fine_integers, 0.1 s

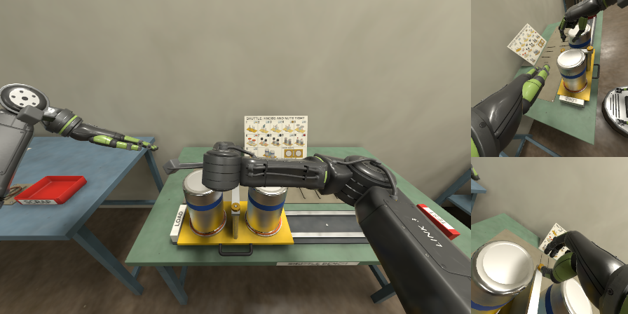R 507 44 314, 42 0 -91, 91 0 42, 27, tips 15 26 124, 24 68 125, 6 68 125, -10 40 66, -21 39 59. L 479 339 338, -19 -15 -97, -64 77 0, 30, tips 55 -104 74, 27 -143 97, 4 -154 102, -18 -145 98, -40 -124 84. Base. Head 0 34. Camera 113 3 623, 82 0 -57, 0 -100 0
50672,4389,31426,19768,19870,4379,2725,1465,2562,12414,2396,6765,12507,621,6808,12495,-1002,4042,6585,-2139,3908,5943,47854,33903,33822,9916,-27354,1148,2964,5526,-10367,7424,2681,-14301,9718,443,-15362,10211,-1754,-14492,9784,-4008,-12433,8371,0,0,0,12,5999

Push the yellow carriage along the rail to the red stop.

50795,4442,31372,19775,19880,4356,2710,1475,2539,12417,2402,6782,12512,619,6825,12502,-1006,4043,6597,-2060,3928,5981,48096,33982,33711,9917,-27340,1147,2961,5476,-10396,7429,2690,-14214,9806,449,-15360,10215,-1759,-14490,9788,-4050,-12416,8443,-1936,-792,0,29,6003
